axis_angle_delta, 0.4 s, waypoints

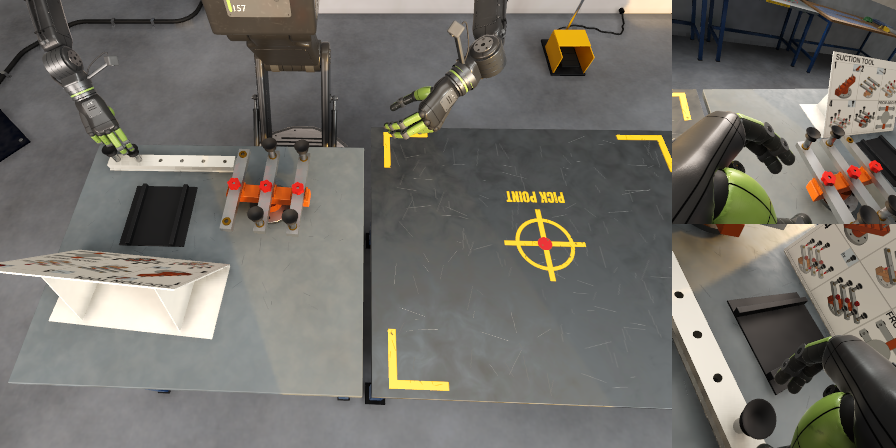R 339 -394 112, 0 0 -100, 83 56 0, 55, tips 15 12 124, 24 82 126, 6 82 126, -10 40 66, -22 39 60. L 405 335 294, -13 -81 -57, -99 16 0, 44, tips 15 -17 124, 24 -76 125, 7 -76 125, -10 -40 66, -21 -39 60. Base. Camera 1013 252 965, -45 -4 -89, -4 100 -3

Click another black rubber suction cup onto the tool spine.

right position: -0.1 0.2 -4.6; gripper: 5.5; thumb: 0.0 0.0 0.0; index: 0.0 0.0 0.0; middle: 0.0 0.0 0.0; ring: 0.0 0.0 0.0; little: 0.0 0.0 0.0
left position: 0.0 0.0 0.0; rotation: -0.95 0.29 -0.05 0.1; gripper: 4.4; thumb: 0.0 -0.1 0.0; index: 0.0 0.0 0.0; middle: 0.0 0.0 0.0; ring: 0.0 0.0 0.0; little: 0.0 0.0 0.0
base: 0.0 0.0 0.0
